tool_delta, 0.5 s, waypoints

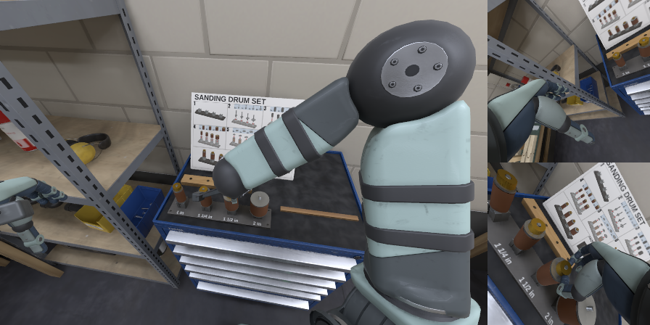R -32 448 339, 1 100 0, -5 0 100, 10, tips 10 22 91, 15 53 91, 6 38 53, -8 36 47. L -318 276 157, 0 100 1, 39 1 -92, 81, tips 13 10 103, 18 -89 104, 3 -89 105, -11 -90 102. Base. Camera 548, 0 68 73, 100 0 0

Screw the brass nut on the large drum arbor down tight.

R503500500501500473511t504493499i498510500m500499509r500498508 L499500500 B500500500
